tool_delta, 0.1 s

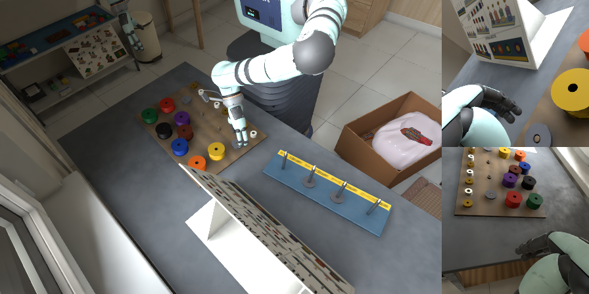R -363 599 1020, 30 89 33, 2 34 -94, 81, tips 13 -10 103, 18 89 104, 3 90 105. L 5 707 571, 0 100 0, -39 0 92, 50, tips 12 -8 105, 20 -71 105, 5 -70 105. Base. Camera 1500, -6 80 60, 100 7 0

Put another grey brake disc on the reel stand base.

R500500500t500500500i500500500m500500500 L500500515500500500501t500500500i500500500m500500500 B500500500
